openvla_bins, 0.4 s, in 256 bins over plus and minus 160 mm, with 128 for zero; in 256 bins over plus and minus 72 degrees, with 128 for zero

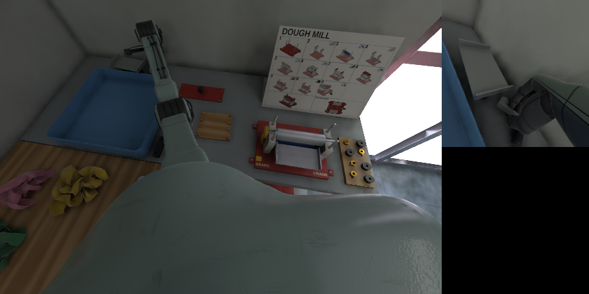R -319 -402 864, 0 45 89, -32 -85 43, 12, tips 20 40 148, 31 71 150, 8 71 150, -13 49 79. Base. Camera 1410, 0 -45 -89

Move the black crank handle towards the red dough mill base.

128 128 128 128 128 128 0 128 133 128 128 122 128 128 123 128 128 128 128 128 128 128
